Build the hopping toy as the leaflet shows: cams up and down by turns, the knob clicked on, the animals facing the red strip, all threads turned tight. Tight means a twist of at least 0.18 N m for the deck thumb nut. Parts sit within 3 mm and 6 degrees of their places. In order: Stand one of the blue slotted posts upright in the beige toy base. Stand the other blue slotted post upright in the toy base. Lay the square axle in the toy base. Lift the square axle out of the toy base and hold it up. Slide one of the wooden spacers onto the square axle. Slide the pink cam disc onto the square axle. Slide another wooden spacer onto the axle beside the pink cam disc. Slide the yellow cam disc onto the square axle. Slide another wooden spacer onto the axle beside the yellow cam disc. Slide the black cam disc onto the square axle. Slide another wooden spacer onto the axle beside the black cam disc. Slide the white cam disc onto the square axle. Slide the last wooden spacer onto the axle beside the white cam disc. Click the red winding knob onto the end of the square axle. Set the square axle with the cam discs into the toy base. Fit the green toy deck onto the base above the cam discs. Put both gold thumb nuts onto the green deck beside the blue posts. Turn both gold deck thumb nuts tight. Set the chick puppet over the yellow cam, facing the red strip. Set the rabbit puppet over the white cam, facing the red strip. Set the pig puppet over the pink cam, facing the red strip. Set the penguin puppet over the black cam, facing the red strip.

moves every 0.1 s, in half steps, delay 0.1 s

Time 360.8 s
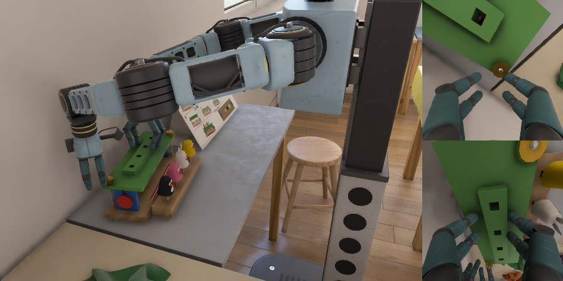C528 R443626486494597477596499472047t518468631i519532631m481533631r481468631e512558537 L418627441500600500536500407036t519526631i519474631m481474631r481526631e471550390

L502456501t500499500
L502464501
Rm500489499
Rt500499500
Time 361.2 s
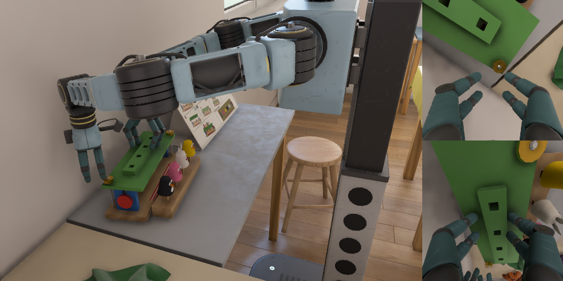C528 R443626486494597477596499472048t518468631i519532631m481532631r481468631e512558537 L418621441500600500535500406036t519527631i519474631m481474631r481526631e471547388

hold
Rm500489498
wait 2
L507498496
L515500494
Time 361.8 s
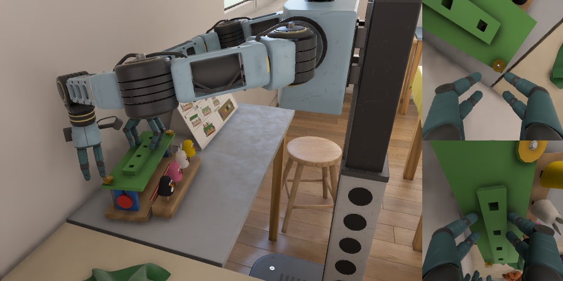C528 R443626486494597477596499472048t518468631i519532631m481532631r481468631e512558537 L418620441500600500535500406036t519527631i519474631m481474631r481526631e471547388

L520504491
Rt500500499 L520510491
L513518493
Rt500501500 L508524498
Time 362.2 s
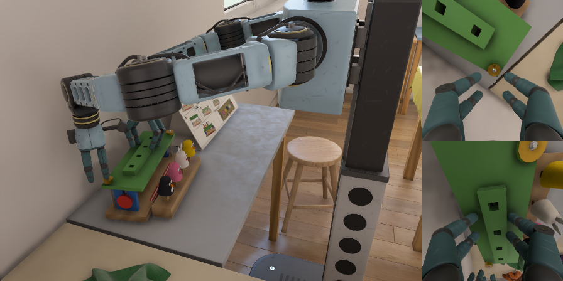C528 R443626486494597477596499472048t518468631i519532631m481532631r481468631e512558537 L421621439500600500535500406036t519527631i519474631m481474631r481526631e472547386

Rm500489498 L502526501
L502526501
L500522502
L502516500
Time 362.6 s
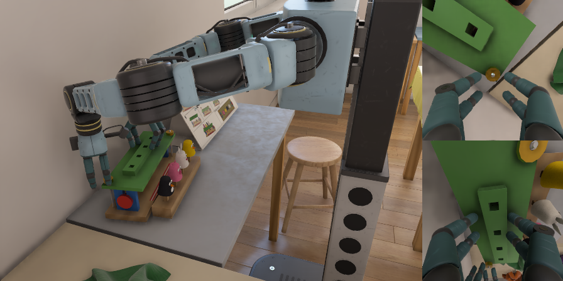C528 R443626486494597477596499472047t518468631i519532631m481532631r481468631e512558537 L422626439500600500535500406036t519526631i519474631m481474631r481526631e472549386

hold
hold
Rm500488498
L500500502
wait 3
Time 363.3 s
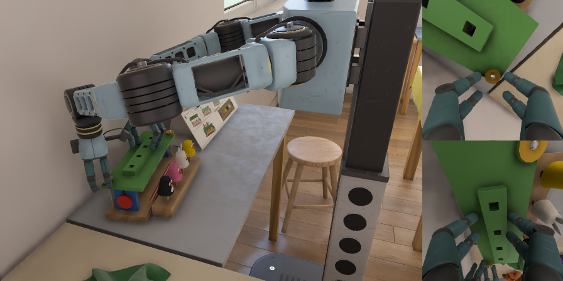C528 R443626486494597477596499472047t518468631i519532631m481532631r481468631e512558537 L422627439500600500535500406036t519527631i519474631m481474631r481526631e472550386

L502502501t500494500i500506500m500506500r500494500
Lt500488500i500512500m500512500r500488500
L502502501t500495499i500506499m500505499r500494499
Lt500487495i500523492m500521492r500479492
Rt501500500 L501502504498506500500t500492497i500513495m500511496r500488495
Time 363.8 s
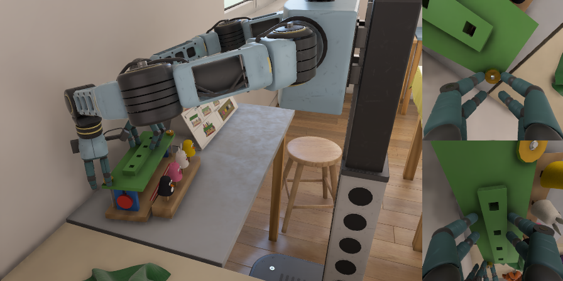C528 R443626486494597477596499472047t518468631i519532631m481532631r481468631e512558537 L422627439500600500535500406023t519520631i519480631m481482630r481517631e472550386

L500500506498528500500i500511497r500492498
L501500510500554500500t500492498i500512496r500499500
Rt500501500 L501500512500572500500t500491497i500513495m500503499r500497499
L501500514500578500500t500490497i500515495m500504499r500496498e495496512
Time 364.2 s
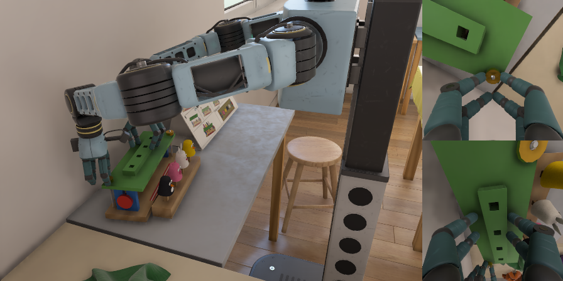C528 R443626486494597477596499472047t519468631i519532631m481532631r481468631e512558537 L422627440500600500516500401019t519518630i519483630m481492627r481507627e472550387

L503500514498580500500t499489497i500516494m500505498r500495498
Rm500487497 L503500514498576500500i500517494m500506498r500494498
L504500509500554500500t499487496i500519493m500507497r500493497
Rt499501500 L501500506500528500500t499486495i500520492m500508496r500492496
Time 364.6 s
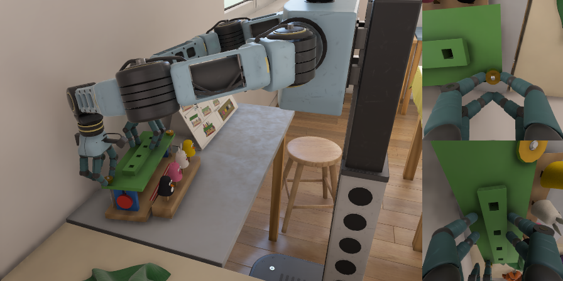C528 R443626486494597477596499472048t519468631i519531631m481531631r481468631e512559537 L422627442500600499470499405019t519518631i519483630m481494627r481506627e471549389

Rm500489498 Lt499486494i500521491m500509495r500491495
Lt499485494i500522491m500510495r500490495
Ri500502501m500491499 Li500523490m500511494r500489494
L501500504500504500500t499484494i500524489m500512494r500488494
Rm500492499 L501500506500524500500t500483493i500525488m500513493r500487493
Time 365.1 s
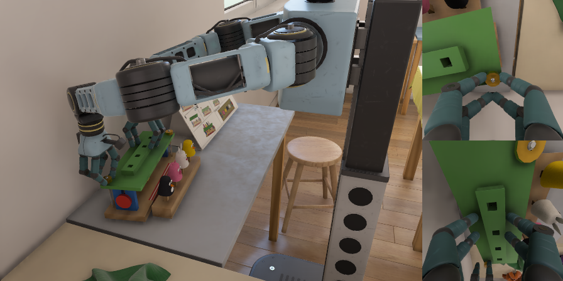C528 R443626486494597477596499472045t518469631i519530631m481529630r481468631e512558537 L422627443500600500463500407017t519517630i519484630m481494627r481506627e471549389

Ri500503500m500492499 L504500509500548502500t500482492i500526487m500514492r500486492
L507500511500566502500i500526487m500515492r500485492
Rt501500500i500501500m500493500 L507500513500574502500t499481492i500527487m500516491r500484491
L509500512500576500500t499480491i500527486m500517490r500483490
